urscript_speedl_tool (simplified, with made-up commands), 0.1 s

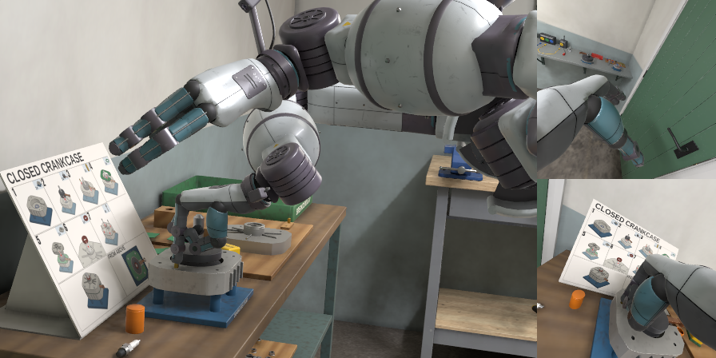R -130 406 1481, -35 93 4, -84 -34 42, 0, tips 30 55 100, 26 60 154, 9 54 93. L -140 141 1023, -78 61 13, 14 -3 99, 119, tips 21 14 152, 30 -130 154, 6 -130 154. Base. Camera 1380, 1 17 99, 100 -7 0

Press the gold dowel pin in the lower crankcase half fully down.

right: speedl(in_tool([-0.006, -0.001, 0.002, 0.04, -0.04, -0.01]), a=5)
right: rq_move(255)
right: set_thumb([0.000, 0.000, 0.000])
right: set_index([0.000, 0.000, 0.000])
right: set_middle([0.000, 0.000, 0.000])
left: speedl(in_tool([0.000, 0.000, 0.000, 0.00, 0.00, 0.00]), a=5)
left: rq_move(0)
left: set_thumb([0.000, 0.000, 0.000])
left: set_index([0.000, 0.000, 0.000])
left: set_middle([0.000, 0.000, 0.000])
set_base([0.000, 0.000, 0.00])
